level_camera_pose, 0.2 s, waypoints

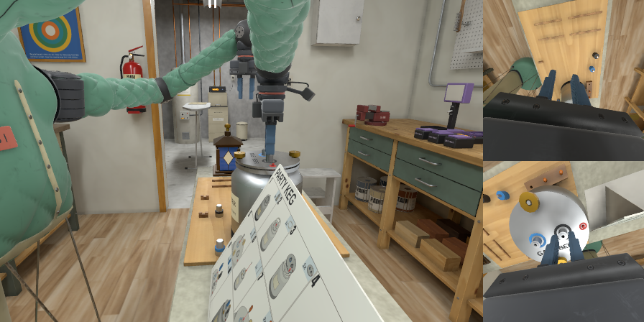R 71 156 662, 0 100 0, -2 0 -100, 20. L 16 45 1024, -1 100 0, 96 0 -28, 30. Base. Camera 1189, 0 27 96, 100 -1 0
R518539415500600500498500400020 L504511506499600500596500472030 B500500500

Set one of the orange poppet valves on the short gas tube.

R519536415500600500494500400020
